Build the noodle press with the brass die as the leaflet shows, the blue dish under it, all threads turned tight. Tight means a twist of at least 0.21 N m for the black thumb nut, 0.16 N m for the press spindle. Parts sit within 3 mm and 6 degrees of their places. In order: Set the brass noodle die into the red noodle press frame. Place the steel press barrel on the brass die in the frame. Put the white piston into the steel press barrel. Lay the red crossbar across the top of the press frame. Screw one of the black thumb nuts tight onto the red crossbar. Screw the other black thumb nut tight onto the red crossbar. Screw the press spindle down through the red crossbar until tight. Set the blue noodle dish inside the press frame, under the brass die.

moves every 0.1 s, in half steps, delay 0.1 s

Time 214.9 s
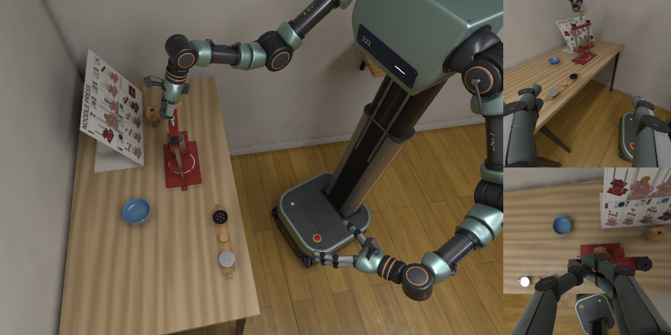C557 R444702427470594486481508598000t500498643i512500645m488499644e528671472 L572725334431541559569511572126t500575645i512426647m488426647e672678349

R467504557t500511493i500492496m500494496
R486506565t500505497i500497498m500499499
R506506566t500499500i500502500m500503501
R527502560t500497501i500502501m500504502
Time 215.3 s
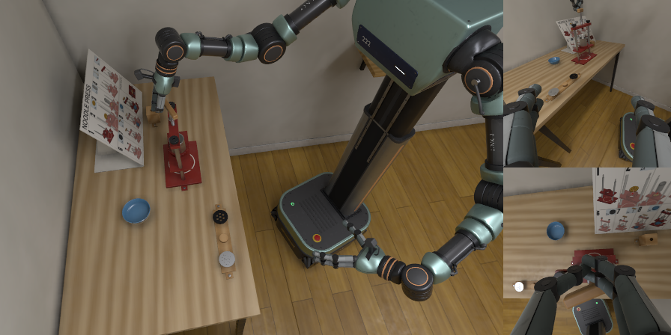C557 R437703438470594486481508598000t500497643i512501645m488501645e525670480 L572725334431541559569511572126t500575645i512426647m488426647e672678349

R540500549i500502501m500503501
R551500531t500498500
R558500515
R558500494t500502499i500498499m500499499
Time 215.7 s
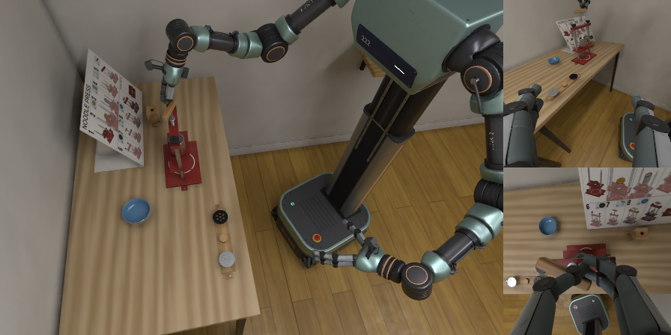C557 R444704446469594486481508598000t500495644i512503646m488503646e529676487 L572724335431541559569511572126t500575645i512426647m488426647e672678349

R554502478t500511494i500491495m500492496
R546502463t500519489i500484492m500485492
R534502454t500520488i500483491m500484491
R515502446
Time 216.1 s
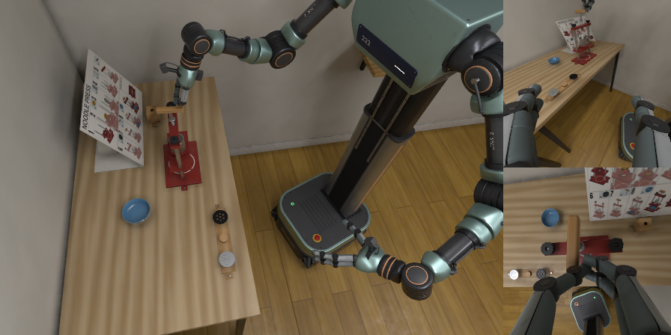C557 R454704442469594486481508598000t500498642i512501645m488501645e536682486 L572724335431541559569511572126t500575645i512426647m488426647e672678349

R499500446m500485492
R496498463t500515491i500485492m500486493
Rt500518489i500484491m500484492
hold
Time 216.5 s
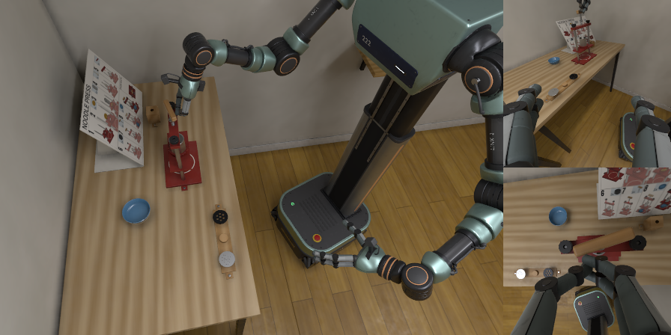C557 R456705432470594486481508598000t500499642i512501645m488501644e537681477 L572725334431541559569511572126t500575645i512426647m488426647e672678349

Ri500484491
hold
hold
R499500502t500513492i500488494m500489494
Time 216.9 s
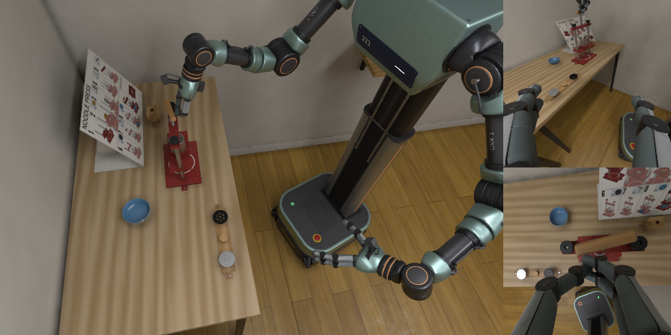C557 R456705432469594486481508598000t500499642i512501645m488500645e537681477 L572724335431541559569511572126t500575645i512426647m488426647e672678349

Rt500507496i500493497m500494497
R499500502t500501499i500498499m500499499
Rt500496501i500502501m500503501
Ri500502501
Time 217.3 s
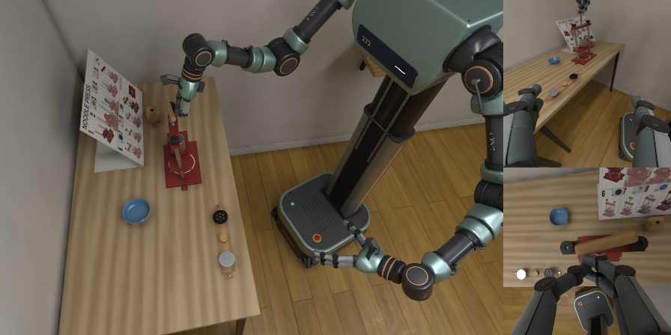C557 R456705432470594486481508598000t500497643i512502645m488502645e537681477 L572725335431541559569511572126t500575645i512426647m488426647e672678349

hold
R490498493
R473500478
R456502471t500498501
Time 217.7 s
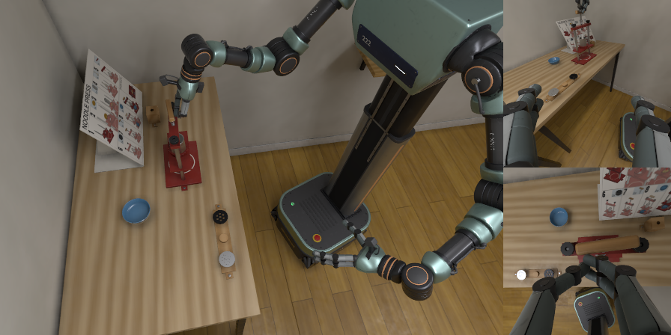C557 R453705430470594486481508598000t500496643i512503646m488503646e535679475 L572724335431541559569511572126t500575645i512426647m488426647e672678349

R443502480i500501500
R440500499
R441502523t500498500
R452502543i500502501m500502501
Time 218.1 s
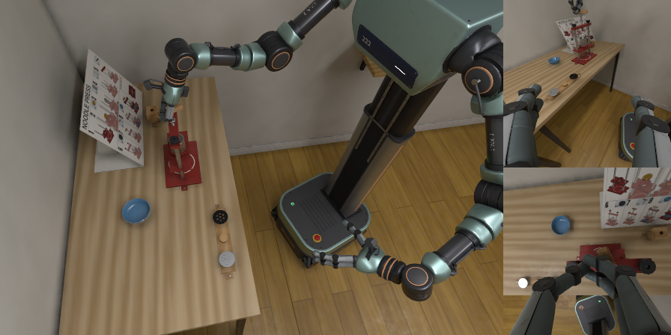C557 R443705427470594486481508598000t500495643i512503646m488501645e529672472 L572725334431541559569511572126t500575645i512426647m488426647e672678349

R464504560
R485504568
R505504568m500504501
R527502558
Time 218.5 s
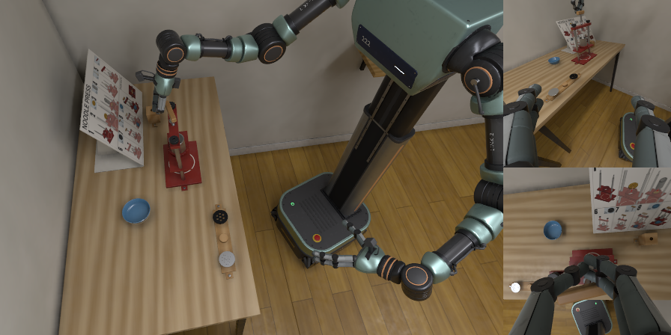C557 R437706438470594486481508598000t500494643i512504646m488502645e525669478 L572725335431541559569511572126t500575645i512426647m488426647e672678349

R545500546
R558500531i500499500
R561500511
R561502490t500507497i500493497m500493497
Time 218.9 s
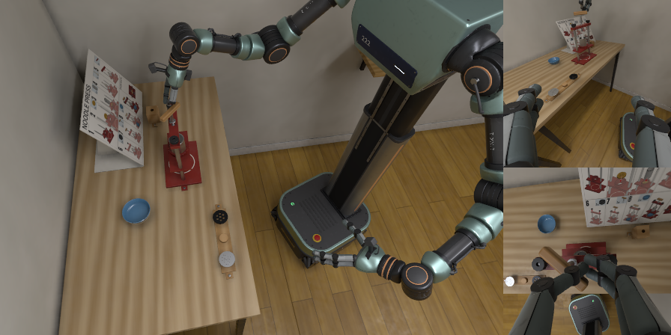C557 R446707446469594486481508598000t500494643i512504646m488505646e530677488 L572724335431541559569511572126t500575645i512426647m488426647e672678349

R554502470t500516492i500487493m500486493
R542502456t500521488i500482490m500482490
R526502445i500483490m500483491
R504502441
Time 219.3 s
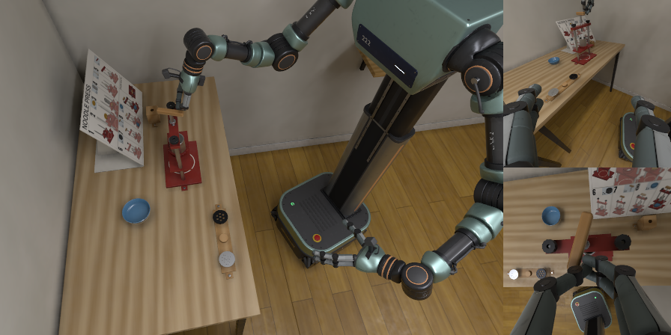C557 R456707438469594486481508598000t500500641i512501645m488502645e538683482 L572724335431541559569511572126t500575645i512426647m488426647e672678349

R485500442t500517490
R466500451t500512493i500488493m500488494
R452500465t500506497i500493497m500493497
R442500485t500499500i500498499m500498499
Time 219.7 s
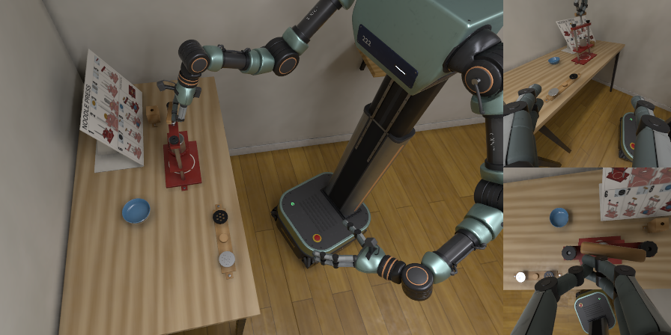C557 R450708427470594486481508598000t500499642i512501645m488502645e534677473 L572725334431541559569511572126t500575645i512426647m488426647e672678349

R440500508t500495502i500502501m500502501
R444502528
R454502545
R466504561i500501500
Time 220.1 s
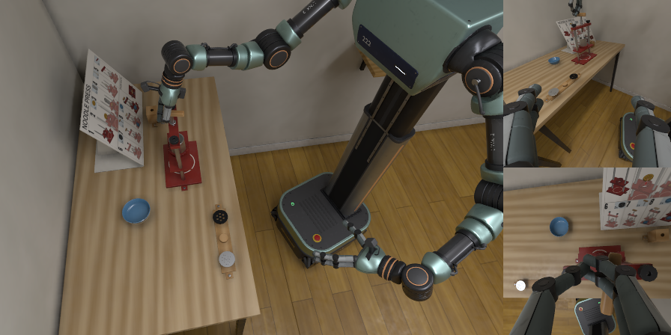C557 R439708430470594486481508598000t500495643i512503646m488501646e526669474 L573725334431541559569511572126t500575645i512426647m488426647e672678349

R486506569m500503501
R510504567
R530502561
R548500545
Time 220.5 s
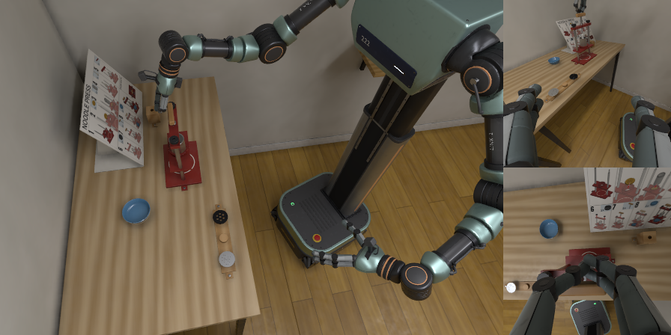C557 R439709443470594486481508598000t500496643i512503646m488503646e527674484 L572724335431541559569511572126t500575645i512426647m488426647e672678349

R557500527
R562502507
R562502488t500498501
R552502469
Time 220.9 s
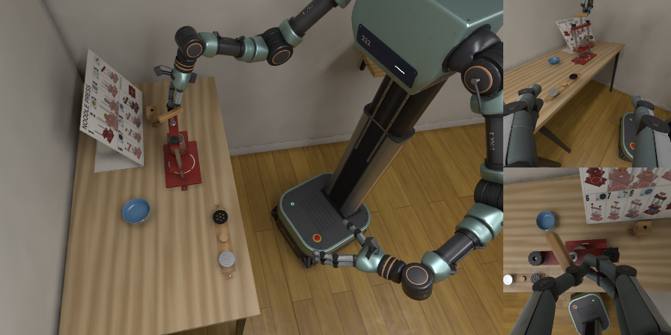C557 R451710445469594486481508598000t500496643i512503646m488504646e535682489 L572724335431541559569511572126t500575645i512426647m488426647e672678349

R540502453
R524502446
R507500446
R494500455
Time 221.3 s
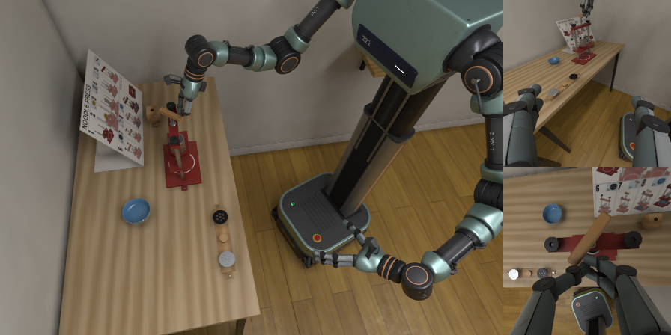C557 R456710435470594486481508598000t500496643i512505647m488504646e539683480 L572725335431541559569511572126t500575645i512426647m488426647e672678349

R487500465t500506497i500492497m500494497
R485498479t500515491i500484492m500487493
R484498483t500520487i500478488m500482490
R485498487t500518489i500478488
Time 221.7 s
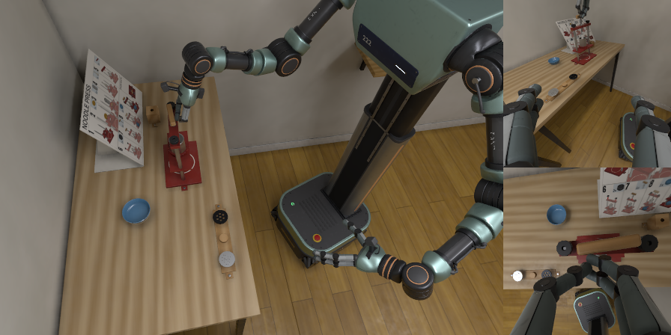C557 R455711430470595487481508598000t500501640i512504646m488502645e537680475 L573724335431541559569512572126t500575645i512426647m488426647e672678349

Rt500515491
hold
Rt500509495i500486493m500488494
Rt500504498i500491496m500493497
R496494505t500501499i500494497m500496498
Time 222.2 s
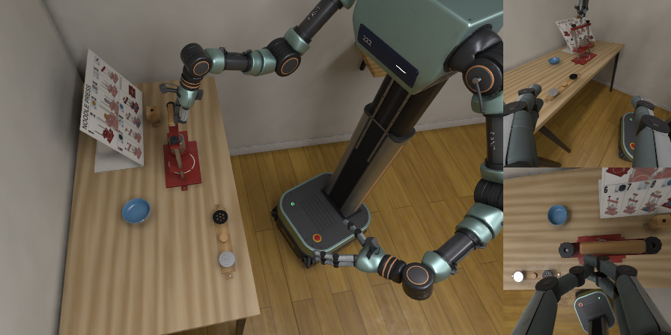C557 R454711429470595487481508598000t500501641i512503646m488502645e537680475 L573724335431541559569511572126t500575645i512426647m488426647e671679349

R503492518t500490502i500505500m500507501
R509482527t500477504i500518502m500520502
R514462531t500474504i500520502m500523502
R511448526499504504500i500517501
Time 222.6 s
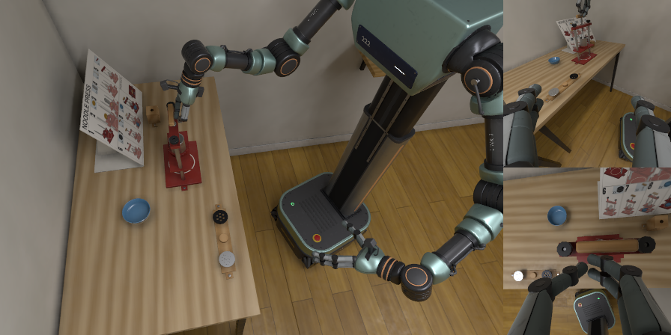C557 R455707432470594486481508598017t500482644i512516647m488517647e538682478 L572725334431541559569511572126t500575645i512426647m488426647e672678349

R501444517501510511500
R491456510502512515500t500498500
R484470504502512515500m500500499
R482486503502510513500i500500499
